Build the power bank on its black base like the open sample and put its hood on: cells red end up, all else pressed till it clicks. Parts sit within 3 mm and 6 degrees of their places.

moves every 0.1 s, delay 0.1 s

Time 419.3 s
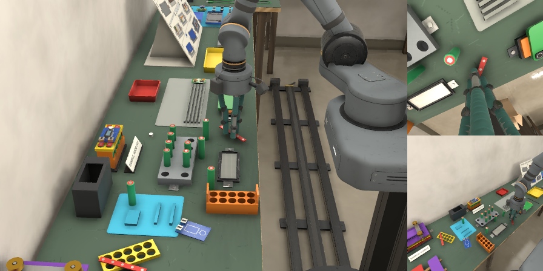C533 R519685547500600500483500598019e545557543

hold
hold
R501503499499500500500
R502506500499501500500
R501506500
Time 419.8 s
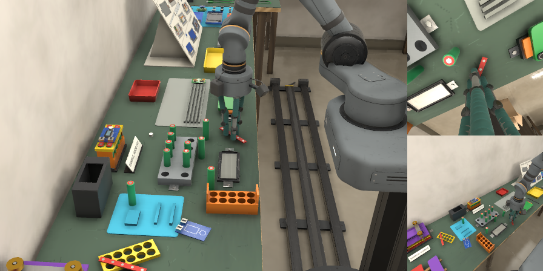C533 R520686547500600499483501598019e544558543

R500504500
R500502500
R500501500
hold
hold
R500500500500500500511
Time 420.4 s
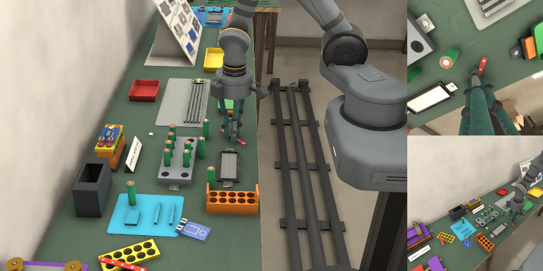C533 R520688547500600499483501599019e543559543

hold
hold
hold
R500499500
R500492500
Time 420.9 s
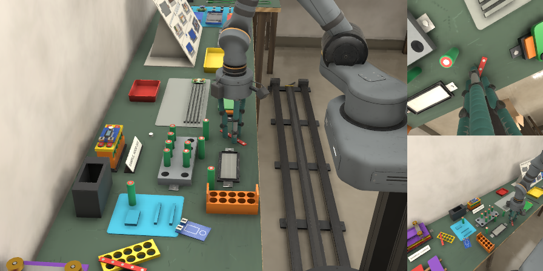C533 R520687547500600499483501599030e543559543

R500483499500501500500
R500470496500502500500
R500461490500504500540
R498468474500504500540
R497480458500504499540
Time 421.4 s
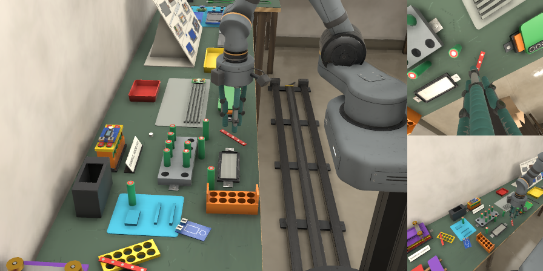C533 R520675545500600499487501599031e552552540

R497490449500503499540
R497494447500503499540
R498496449500504500539
R497496449500504500500
R497496448499503500500
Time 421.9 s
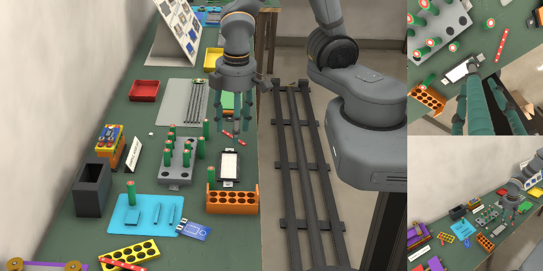C533 R518668519500600500494500600068e554548526

R497496448499503500500
R497496448499503500500
R496496448499503500500
R496499451499504500500
R497505455499504500500e488507474
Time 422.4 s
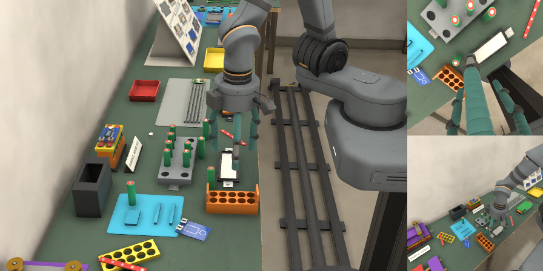C533 R517666490500600500500500600089e550547511

R498515467
R499522481
R499521491499500500500
R500515498
R501507501
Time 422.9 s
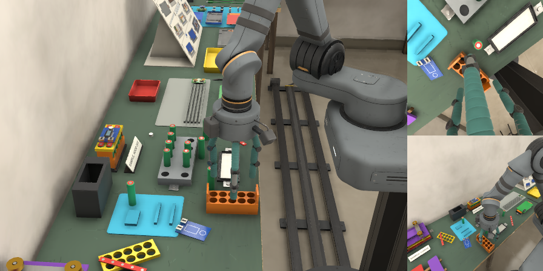C533 R516674474500600500504500600089e542552498

hold
hold
hold
R498507498
R497514497
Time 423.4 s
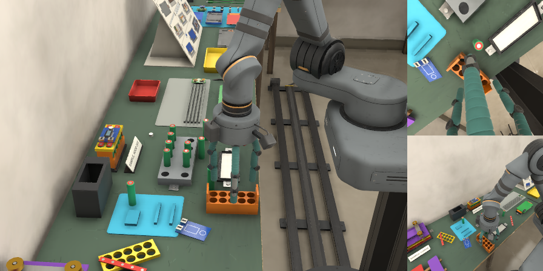C533 R516676475500600500504501600089e541553497

R498517498
R499516500
R500512500
R501508500500500500466
R500504500
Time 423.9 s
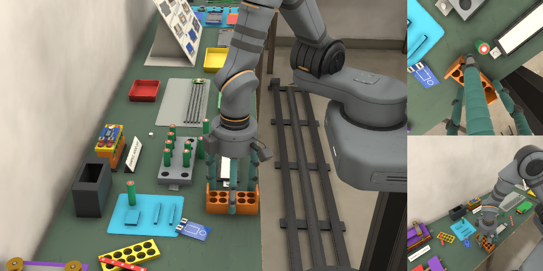C533 R515684474500600500504500600089e536558493

hold
R500500500
hold
hold
hold
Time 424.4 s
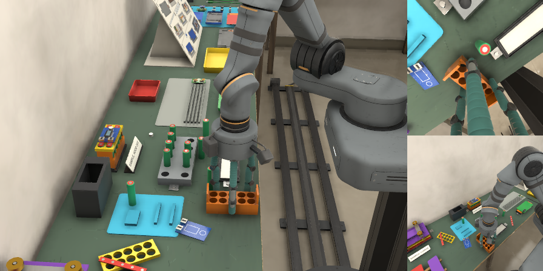C533 R515685474500600500504500600069e536558492

hold
R500499500500499500500
R500493500500496500500
R500484500500491500500
R500471501500480500500
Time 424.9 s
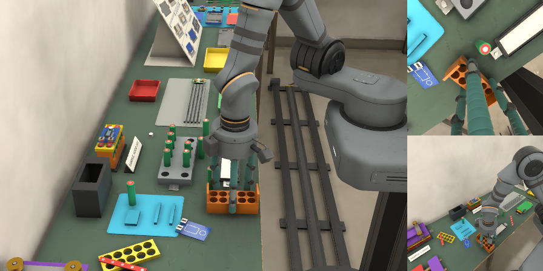C533 R515684474500600500501500600067e536558493

R500462502500471500500
R500463507500467500500
R499470515500465500500
R498480525500465499500
R497488535501465499500
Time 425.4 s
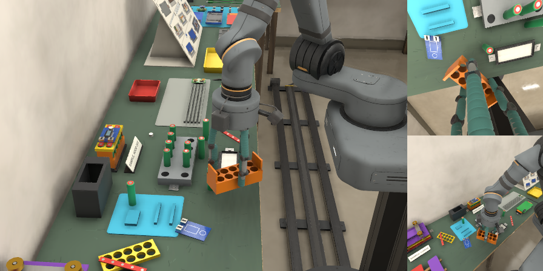C533 R515665478499600499445501583067e548548507

R497495542501465500500
R497500545500465500500
R498503544500465500500
R498506540501466500500
R498513532501472501500
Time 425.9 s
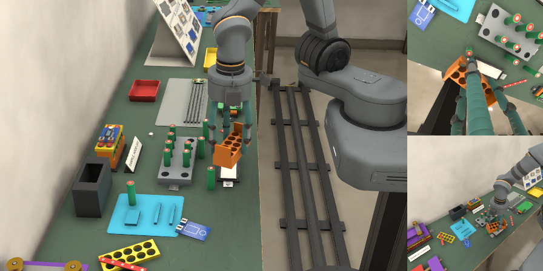C533 R513664502500600499405501531067e551548519

R498520523501481501500
R499526514500490500500
R499529508500497500500
R499524504
R500515500
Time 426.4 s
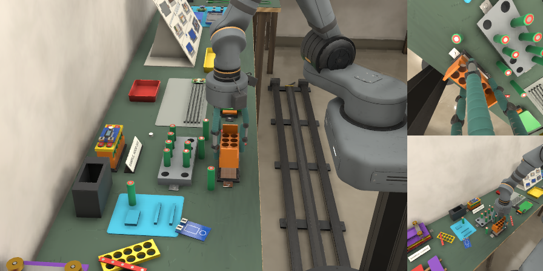C533 R513675511500600499400501507067e543552520

R501507499
hold
hold
hold
R500501502502500502500
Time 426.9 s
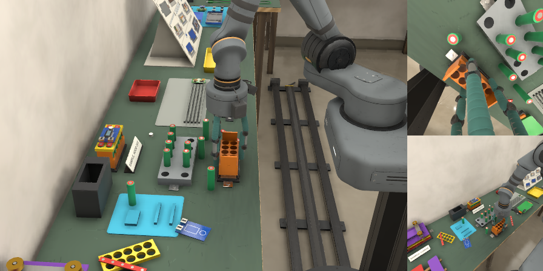C533 R513680511500600499400500508067e540554519

R499502503503500504500
R500501502503500504500e507500498
R500501502502500503500
R500503501
R500505500e500506501
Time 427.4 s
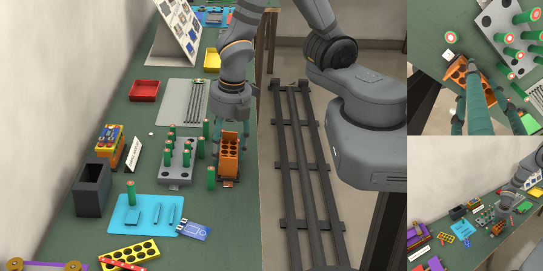C533 R513680512494600503400494508067e542554518

R499505500
R501502500
R502501499
R502501497
R503501496
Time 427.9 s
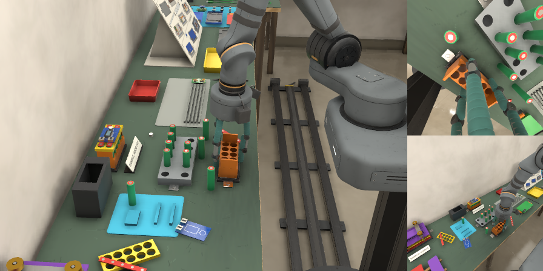C533 R513682512494600503400494508067e542555519

R503501496
R502502498499500499500
R501502499498500496500
R501502499498500495500
R500501500498500496500
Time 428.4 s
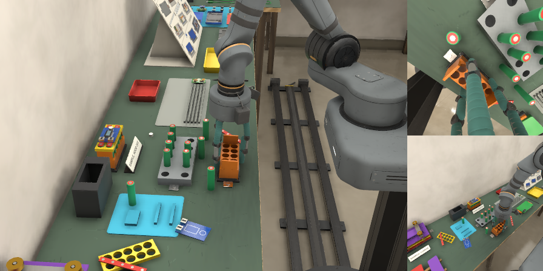C533 R513683511498600501400498508067e540556519

R500500500
R500501501
R500503501
R500504501
R499506500
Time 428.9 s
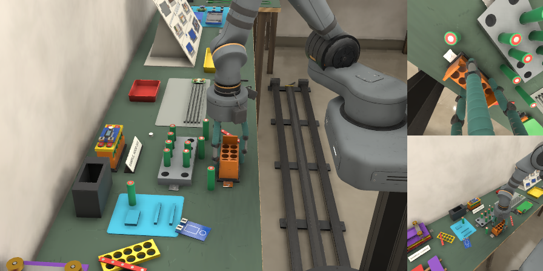C533 R513683512500600500400500508067e539557519

R499508500
R500510500
R500512500
hold
R500511501
